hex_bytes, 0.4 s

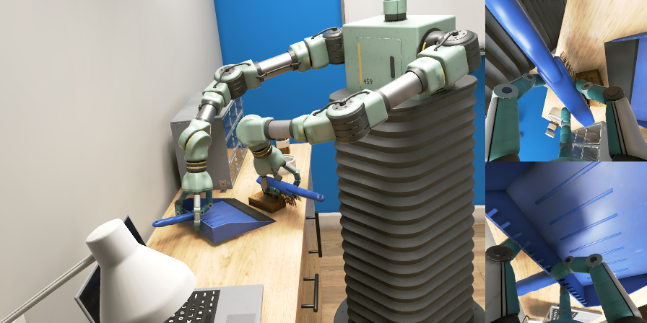R -224 710 1463, -9 98 -17, 90 1 -44, 70, tips 0 -58 147, -12 -7 115, -52 26 146. L 33 651 1515, 28 88 38, -67 46 -59, 58, tips 0 26 148, 38 -20 146, -37 -21 147. Camera 1542, -5 35 94, 99 13 0

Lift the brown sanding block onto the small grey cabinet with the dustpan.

8008008008008008007DE800800800800800800800800800811839881800800800B13800800800800800800800800800
